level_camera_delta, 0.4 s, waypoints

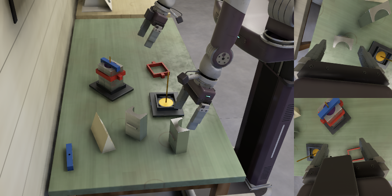R 9 569 1172, -45 88 -14, -27 1 96, 94. L 139 629 764, -35 93 -11, -31 0 95, 94. Base. Camera 767, 2 60 80, 100 -3 0

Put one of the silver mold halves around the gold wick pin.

R500500500500500500500 L494514499500500500497 B500500500
